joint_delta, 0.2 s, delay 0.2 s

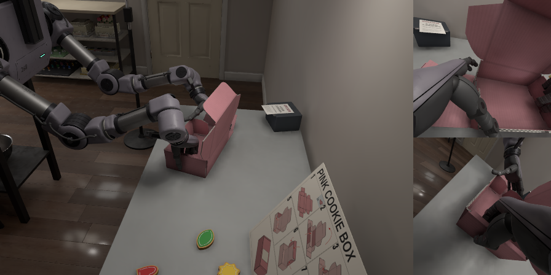R joints 45 0 70 34 -103 -68, 627 -186 830, 2 -6 -100, 21 98 -6, 14, tips 14 26 125, 21 54 124, 5 56 123, -12 42 49, -28 41 51. L joints 43 -12 63 28 -70 23, 696 8 852, -12 -75 -65, -99 3 15, 96, tips 18 38 106, 29 -132 105, 5 -133 105, -19 -133 102, -45 -125 81. Torso joints 439. Base. Camera 758 -1032 1506, -5 83 -56, 100 7 2

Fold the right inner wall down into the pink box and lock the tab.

R477513488529509509487t502517496i500500500m500500500r500501507l500500500 L478499522501504489500t490497501i500500499m500500500r500500500l500499500 T497
